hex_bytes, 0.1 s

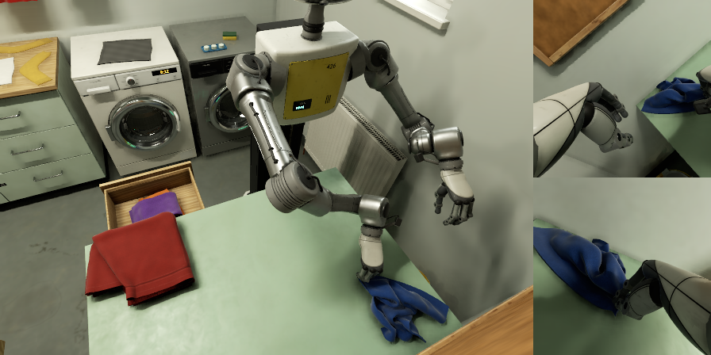R 371 915 388, -1 99 -15, -12 -15 -98, 0, tips 18 48 133, 26 53 135, 3 53 135, -11 50 131. L 587 735 510, 5 98 -20, -23 21 95, 32, tips 15 -27 135, 25 -75 136, 7 -75 136, -11 -75 131. Base. Camera 1748, 3 75 66, 100 -5 0

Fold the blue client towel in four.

7937C27E77FA8057ECFF0800800800800800800800800800800800800800800800800800800B26800800800800800800800800800800800800800800800
